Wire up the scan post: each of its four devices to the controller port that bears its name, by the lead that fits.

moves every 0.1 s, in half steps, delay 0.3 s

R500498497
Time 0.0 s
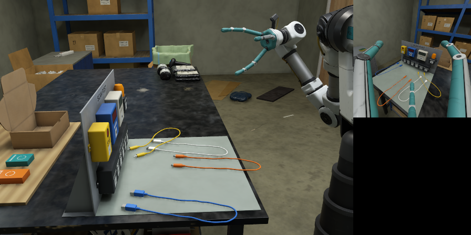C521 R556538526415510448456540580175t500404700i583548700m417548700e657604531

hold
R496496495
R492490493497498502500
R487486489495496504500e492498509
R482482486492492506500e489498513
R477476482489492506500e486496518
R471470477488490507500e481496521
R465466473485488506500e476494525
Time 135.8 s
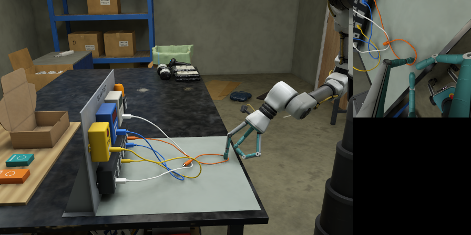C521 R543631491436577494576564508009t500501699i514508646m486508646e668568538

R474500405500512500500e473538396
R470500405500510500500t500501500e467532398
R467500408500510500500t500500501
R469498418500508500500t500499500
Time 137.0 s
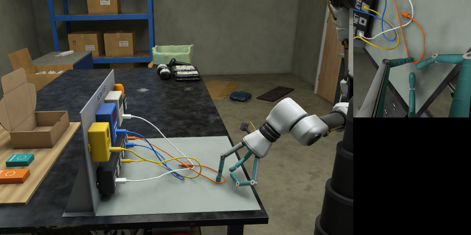C521 R532631454436577504577564496009t500499700i514508646m486508646e655584496

R498492504
R492478513
R488458524
R485436531501498502500
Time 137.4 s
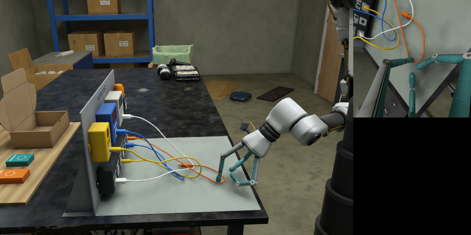C521 R532631454436577503577564496009t500500700i514508646m486508646e655584496

R482434546501494504500t500499500e491500532
R476452565500490507500
R472474583499486508500
R470486591500484510500t500499501
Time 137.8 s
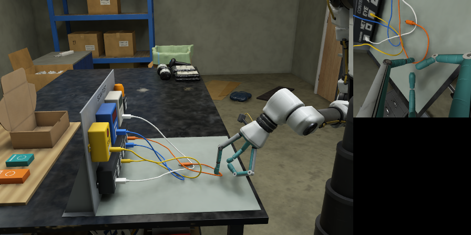C521 R529623458436576503576565497010t500502699i514508646m486508646e654584498

R471490586500486510500e499480603
R475492573500488507500e500480584
R482494550501492504500
R490496527
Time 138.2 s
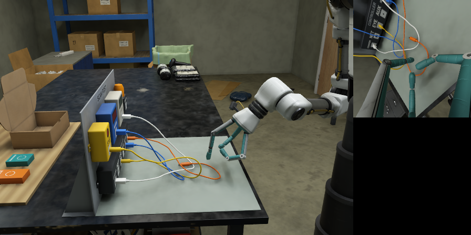C521 R524618472432573497573568503009t500500700i514508646m486508646e652583512

hold
hold
hold
Rt500487499i490495506m509494506
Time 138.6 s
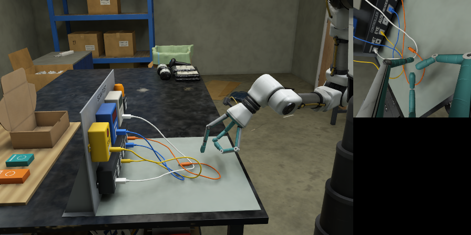C521 R521618481430571494571570506009t500500700i514508646m486508646e652580523

hold
Rt500485500i490495506m510494506
Ri490494505m510495505
Ri490494505m511495505
